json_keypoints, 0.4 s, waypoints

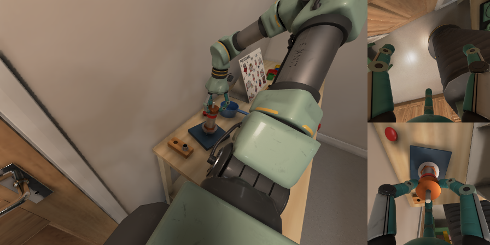R 227 -595 181, 1 0 -100, -68 73 0, 48, tips 0 -33 146, 28 15 146, -28 16 146. L 282 136 222, 0 0 -100, 0 -100 0, 142, tips 0 82 147, 71 -41 147, -71 -41 147. Base. Head -59 41. Camera 67 -74 551, 39 -64 -66, -85 -52 0
{"right": {"points": [225.8, -595.3, 301.1, 250.0, -619.7, 181.2, 203.3, -569.7, 181.1], "thumb": [0.0, -32.8, 146.4], "index": [27.7, 15.5, 146.4], "middle": [-27.9, 15.7, 146.1]}, "left": {"points": [282.7, 135.9, 341.6, 282.4, 55.1, 221.4, 282.5, 217.2, 221.8], "thumb": [0.0, 82.0, 146.6], "index": [71.1, -41.0, 146.5], "middle": [-71.1, -41.0, 146.5]}, "base": [0.0, 0.0, 0.000], "head": [-1.022, 0.715]}

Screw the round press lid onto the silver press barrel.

{"right": {"points": [225.6, -593.2, 300.5, 217.4, -618.7, 180.5, 234.6, -567.8, 180.5], "thumb": [0.0, -17.0, 141.0], "index": [7.2, 2.9, 137.4], "middle": [-9.3, 3.4, 138.2]}, "left": {"points": [282.8, 135.7, 341.4, 282.7, 54.8, 221.4, 282.7, 216.9, 221.5]}, "base": [-0.1, 0.1, 0.000]}
